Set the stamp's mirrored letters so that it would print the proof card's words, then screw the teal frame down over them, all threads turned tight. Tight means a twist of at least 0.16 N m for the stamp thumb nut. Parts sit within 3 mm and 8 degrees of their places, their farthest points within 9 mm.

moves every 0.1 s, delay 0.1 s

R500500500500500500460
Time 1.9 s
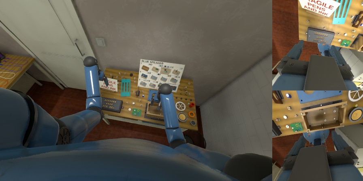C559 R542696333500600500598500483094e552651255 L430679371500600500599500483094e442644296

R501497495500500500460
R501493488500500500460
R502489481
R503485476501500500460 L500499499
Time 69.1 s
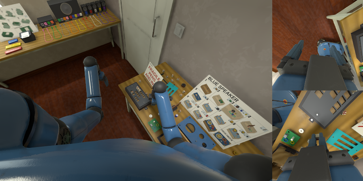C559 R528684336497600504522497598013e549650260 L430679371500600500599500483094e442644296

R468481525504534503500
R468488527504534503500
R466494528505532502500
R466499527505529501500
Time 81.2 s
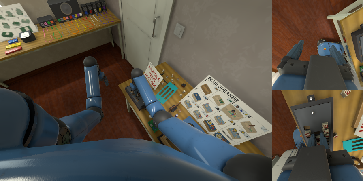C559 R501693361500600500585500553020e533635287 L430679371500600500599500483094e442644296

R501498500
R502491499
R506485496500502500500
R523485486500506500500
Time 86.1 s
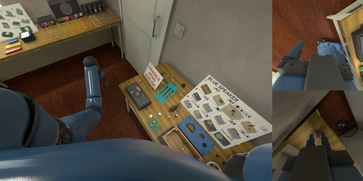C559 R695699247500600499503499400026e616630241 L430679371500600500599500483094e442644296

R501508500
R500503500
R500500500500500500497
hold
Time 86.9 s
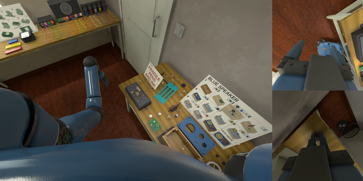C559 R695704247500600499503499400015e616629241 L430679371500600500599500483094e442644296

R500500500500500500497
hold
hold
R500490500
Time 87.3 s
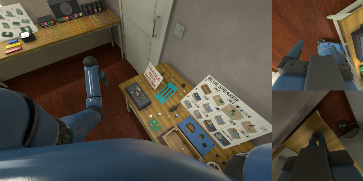C559 R695704247500600499503499400013e617629241 L430679371500600500599500483094e442644296

R497480500500501500500
R483476501501503500500
R466476501501505501500
R452477503501507501500
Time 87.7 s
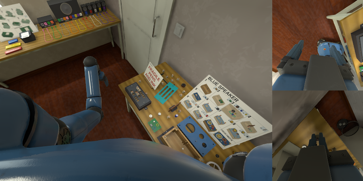C559 R689695247500600500499500400013e611633241 L430679371500600500599500483094e442644296

R443480506501508501500
R439484510501509501500
R439487513501511501500
R442488518502512499500
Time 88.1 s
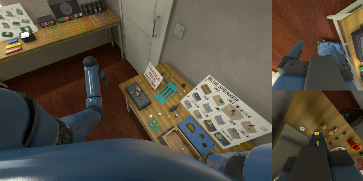C559 R665687250500600502487502401013e591646241 L430679371500600500599500483094e442644296

R445489523504513495500
R446491529505514495500
R447491534506516496500
R449492538507517499500
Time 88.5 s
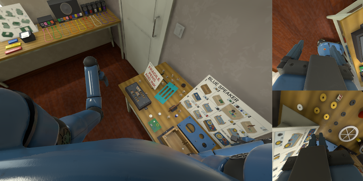C559 R641682261508599507467509406013e567652240 L430679371500600500599500483094e442644296

R450494541508518502500
R450496542507518504500
R450497542506518506500
R450498541505518507500
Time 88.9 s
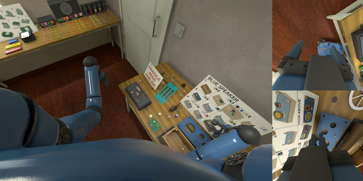C559 R616679281508599514440516422013e549653234 L430679371500600500599500483094e442644296

R448499540503517508500
R447500537502516507500
R445500534500515506500
R443500530500513505500
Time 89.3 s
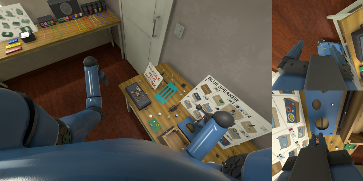C559 R593679298503599515421511439013e549653229 L430679371500600500599500483094e442644296

R441500527500512504500
R440499523501511502500
R440499519502509501500
R445499515502508501500
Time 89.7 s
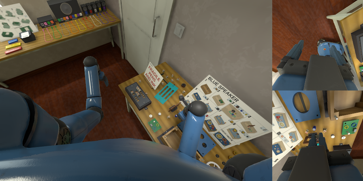C559 R570678307503599515413510452013e552653227 L430679371500600500599500483094e442644296

R453499511501506501500
R465499508501504501500
R476499506501503501500
R487500503
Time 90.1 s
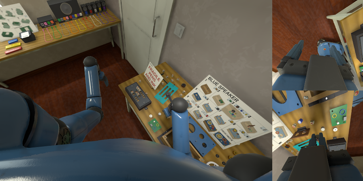C559 R552678311504599516409510459013e555653229 L430679371500600500599500483094e442644296

hold
R499500500
hold
hold
B502502501
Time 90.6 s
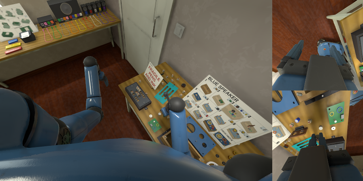C559 R549678312503599516409510460013e555653230 L430679371500600500599500483094e442644296

B508506504
B515512508
B521517511
B526521513
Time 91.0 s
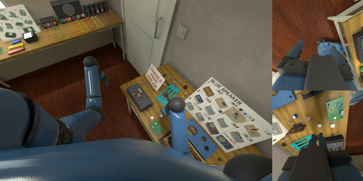C559 R549678312503599517409510460013e555653231 L430678372500600500598500483094e441644297

B531525516
B534527517
B534528518
B534528518
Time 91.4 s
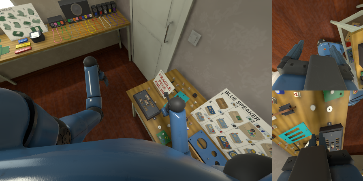C559 R549678312503599516409510460013e555653230 L430679371500600500599500483094e442644296

B533527518
B530525516
B526521514
B522517511
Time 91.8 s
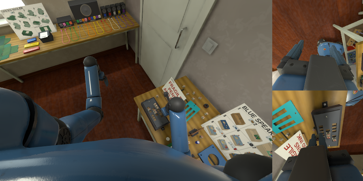C559 R550678311504599516409510460013e556653229 L430679371500600500599500483094e443644295

B516512509
B509508505
hold
hold
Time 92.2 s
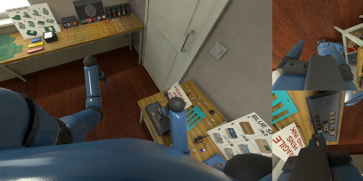C559 R550678311504599516409510460013e556653229 L430679371500600500599500483094e442644295

hold
hold
hold
hold
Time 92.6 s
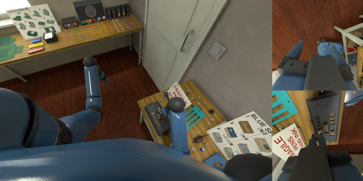C559 R549678312503599517409510460013e555653230 L430678371500600500599500483094e442644296

hold
hold
hold
R500507499
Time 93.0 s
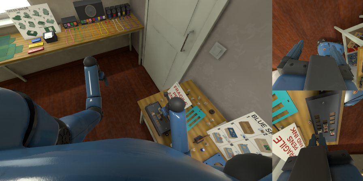C559 R550678312503599516409510460013e556653230 L430679371500600500599500483094e442644296

R499515500
R499516500
R499512499
R500507499
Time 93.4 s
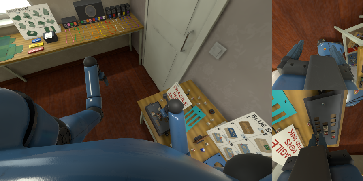C559 R549683312503599516409510460013e556653228 L430679371500600500599500483094e442644296

R500503500
R500501500
hold
hold
R500500500
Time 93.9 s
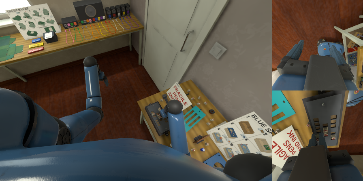C559 R549685312503599517409510460013e556653227 L430679371500600500599500483094e442644296

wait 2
R501507499499500500500
R501514499
R500514499
R500509499
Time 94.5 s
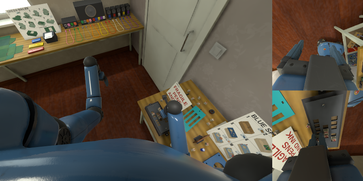C559 R549689311503599516409509460013e556652226 L430679371500600500599500483094e442644296

R500505499
R500503500
R499502499
R499501498499500500500
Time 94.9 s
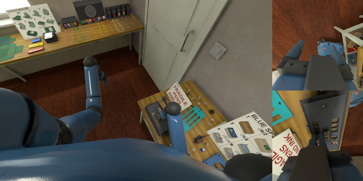C559 R549691311503599516409509460013e556652225 L430679371500600500599500483094e442644296

R500501499495500501500
R500502500490500502500
R501504501489500502500
R501504501491500502500
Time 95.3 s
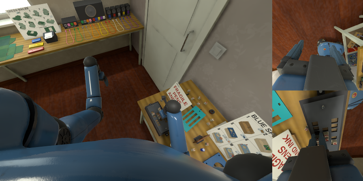C559 R549692311502600508409505460013e556653229 L430679371500600500599500483094e442644296

R501502501495500501500
R500501500
hold
R500501500500500500500
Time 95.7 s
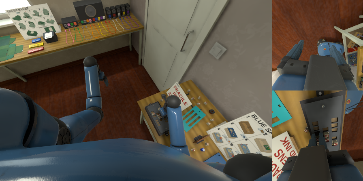C559 R549693312500600499409500459013e555653235 L430679371500600500599500483094e442644296

R500501500500500500507
hold
hold
hold
hold
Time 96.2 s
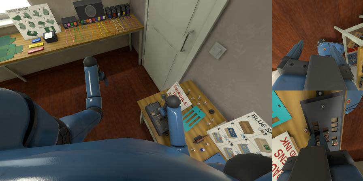C559 R549693311500600499409500459020e555653235 L430679371500600500599500483094e442644296

hold
R500498500
R500491500
R504484498501498500500
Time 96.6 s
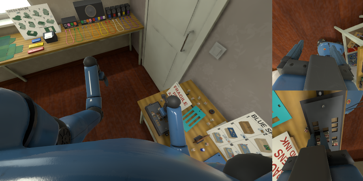C559 R549692311500600499409500459020e555653235 L430679371500600500599500483094e442644296

R520485491502493500500
R538491484502488500506
R550495483502483499500
R556498484501479498500
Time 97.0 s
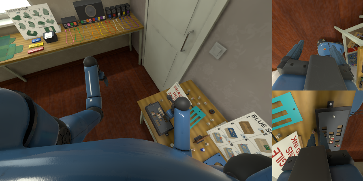C559 R561687307500600502415501447020e554653231 L430679371500600500599500483094e442644296

R559500489500475498500
R559501495499472498500
R558502503498469498500
R557502511498467499500
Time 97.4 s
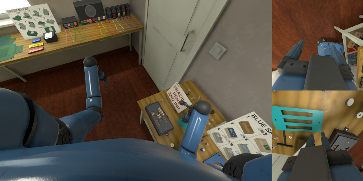C559 R590687304501600502447502415026e554653235 L430679371500600500599500483094e442644296

R554503520498467500500
R551504528498468500500
R547504536499470499500
R542505541500472499500
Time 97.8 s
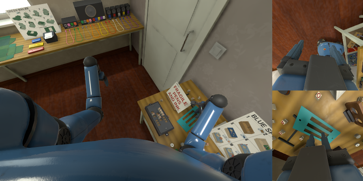C559 R609689313499600499488499401026e563652249 L430679371500600500599500483094e442644296

R537505545500475500500
R531505547500479500500
R524506542501484499500
R517507534501488499500
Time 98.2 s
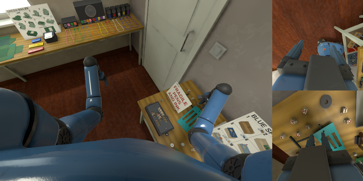C559 R626692334499600499525499403026e579643271 L430679371500600500599500483094e442644296

R510508522501493499500
R504509511501497500500
R501506504
R500502501
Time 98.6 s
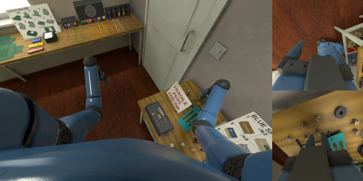C559 R629696340499600499532500405026e582640276 L430679371500600500599500483094e442644296

R500501500500500499500
hold
hold
hold
R500508500
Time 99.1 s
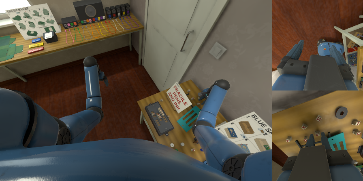C559 R629696340500600499532499405026e582640276 L430679371500600500599500483094e442644296

R500516501501501500500
R500516501
R500513500500500500497
R500508500
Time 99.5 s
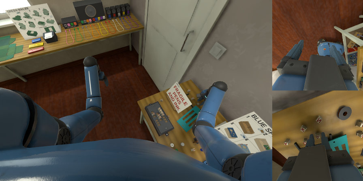C559 R629701341500600500531500405026e582640276 L430679371500600500599500483094e442644296

R499503500
R499500500500500500497
R500500500
R500500500500500500497
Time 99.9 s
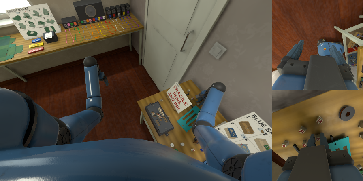C559 R629703341500600500531500405020e582640276 L430679371500600500599500483094e442644296

hold
R500500499500500500497
hold
R500499500500500500497
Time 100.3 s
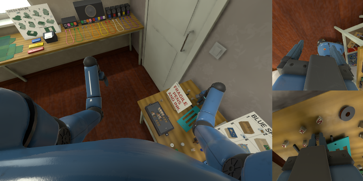C559 R629704341500600500531500405014e582640276 L430679371500600500599500483094e442644296

hold
hold
R500490500
R499479496501501500500
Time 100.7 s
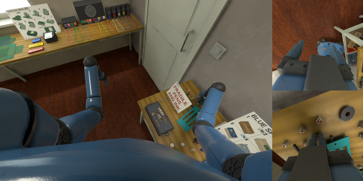C559 R628703341500600500531500405013e582640276 L430679371500600500599500483094e442644296

R491476479501506501500
R481479460500513502500
R473482449501518502500
R468486446501522502500
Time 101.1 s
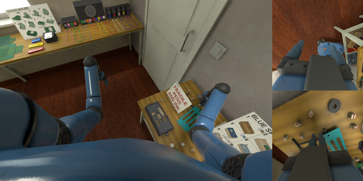C559 R623693329499600501518501402013e574647262 L430679371500600500599500483094e442644296

R462488448501525503500
R457489453502528503500
R452490460502531503500
R446490466503533503500
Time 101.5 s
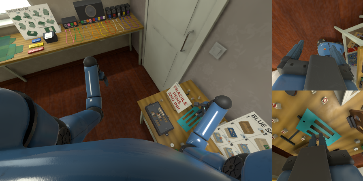C559 R608688310497600505485504401013e562652247 L430679371500600500599500483094e442644296

R442491474503534503500
R439492481502534503500
R437493491503531502500
R437495498503528501500
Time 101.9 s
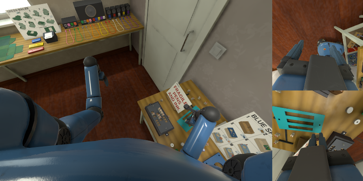C559 R583684298497599511438507422013e548652226 L430679371500600500599500483094e442644296

R439496504503524502500
R444497509503519502500
R453500511502515501500
R462503511501511501500
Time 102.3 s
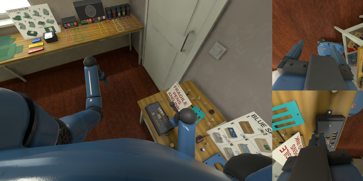C559 R557682299502599516414510449013e554650215 L430679371500600500599500483094e442644296

R475506507501507501500
R488507504
R496506502500501501500
R499503500
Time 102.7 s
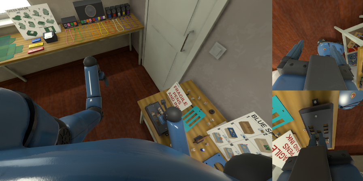C559 R545684302503599517409510459013e559651218 L430679371500600500599500483094e442644296

R499501500500500500500
hold
R500500500
hold
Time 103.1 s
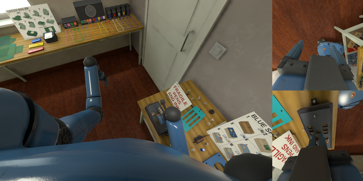C559 R545685302503599517409510460013e559651218 L430679371500600500599500483094e442644296

hold
R500508500
R500515501
R500513501
R500508500
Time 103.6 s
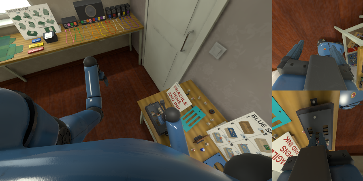C559 R545689303503599517409510460013e559651217 L430679371500600500599500483094e442644296

R500505500
R499503499
R499501498
R499501498499501500500
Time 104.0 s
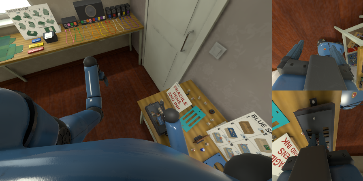C559 R545691303503599517409510460013e559651216 L430679371500600500599500483094e442644296

R500502500494501501500
R500503501490500502500
R501503501489500502500
R501503501491500502500
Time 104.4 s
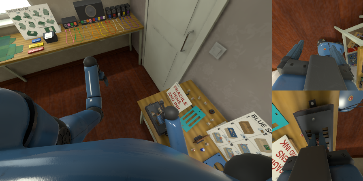C559 R545692303501600507409504460013e557652223 L430679371500600500599500483094e442644296

R501502501495500501500
hold
R500500500
hold
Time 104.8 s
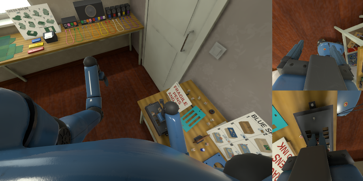C559 R545693303500600500409500460013e556653226 L430679371500600500599500483094e442644296

R500500500500500500507
hold
hold
hold
hold
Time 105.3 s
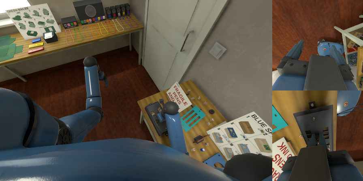C559 R545693303500600500409500460019e556653226 L430679371500600500599500483094e442644296

hold
R500498500
R501491500
R505483501501500500500
R521481503504501500500
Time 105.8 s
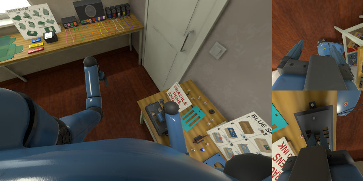C559 R545690303500600500409500460020e556653227 L430679371500600500599500483094e442644296

R538482505506502500506
R548486505506503499500
R551490505505504498500
R552493505503505497500
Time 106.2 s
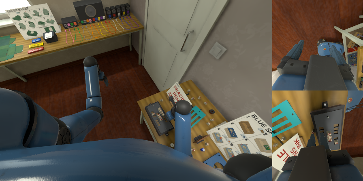C559 R560684305500600508407503462020e554653226 L430679371500600500599500483094e442644296

R553495505502505497500
R553497507501507498500
R552499510500508498500
R550499515499508498500
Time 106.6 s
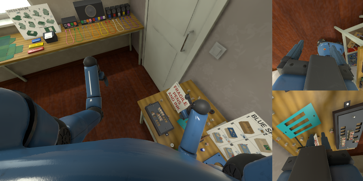C559 R583681307503599511405506471026e553653232 L430679371500600500599500483094e442644296

R548500520498508499500
R543502527496506501500
R536503534495503502500
R529506540495500503500
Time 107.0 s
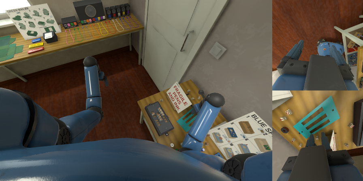C559 R603682316504600507402505481026e562652249 L430679371500600500599500483094e442644296

R524510543495498503500
R519513545497497502500
R515515546499496500500
R511517542500496499500
